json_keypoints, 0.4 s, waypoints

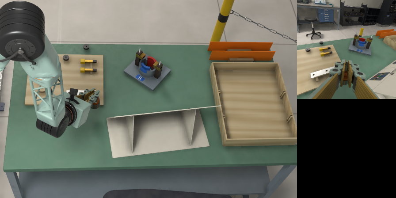R 759 -82 150, 71 43 -56, 53 -85 0, 7. Base. Camera 249 -1007 1740, 37 42 -83, 84 -53 10
{"arm": {"points": [674.3, -133.6, 216.6, 751.9, -69.9, 149.5, 766.3, -93.1, 149.6]}, "base": [0.0, 0.0, 0.000]}

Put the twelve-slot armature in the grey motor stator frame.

{"arm": {"points": [824.0, -109.1, 255.9, 899.1, -40.1, 191.8, 911.1, -56.2, 191.7]}}
